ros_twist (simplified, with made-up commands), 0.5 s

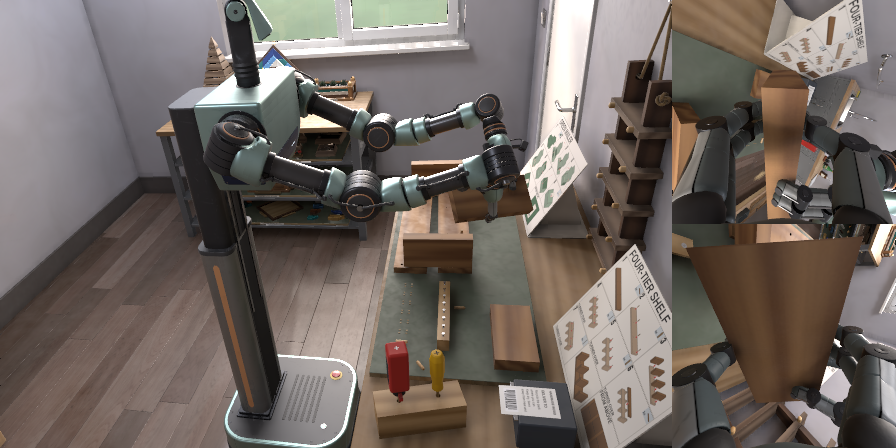R 655 -23 1107, -9 69 -72, -22 69 69, 93, tips 0 -57 145, 12 53 147, -12 53 147. L 722 22 1113, 21 -70 -68, 25 -64 73, 26, tips 0 21 145, 12 -22 146, -12 -22 146. Base. Camera 571 -1280 1784, -21 84 -51, 98 19 -10

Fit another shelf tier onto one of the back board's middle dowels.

right_twist: {linear: {x: -0.001, y: -0.002, z: 0.000}, angular: {x: 0.00, y: 0.00, z: 0.00}}
right_gripper: {position: 0.100}
right_thumb: {thumb_x: 0.000, thumb_y: -0.092, thumb_z: 0.010}
right_index: {index_x: 0.000, index_y: 0.077, index_z: 0.008}
right_middle: {middle_x: 0.000, middle_y: 0.077, middle_z: 0.008}
left_twist: {linear: {x: -0.002, y: 0.002, z: -0.005}, angular: {x: 0.00, y: 0.00, z: 0.00}}
left_gripper: {position: 0.011}
left_thumb: {thumb_x: 0.000, thumb_y: 0.000, thumb_z: 0.000}
left_index: {index_x: 0.000, index_y: 0.000, index_z: 0.000}
left_middle: {middle_x: 0.000, middle_y: 0.000, middle_z: 0.000}
cmd_vel: {linear: {x: 0.000, y: 0.000}, angular: {z: 0.000}}
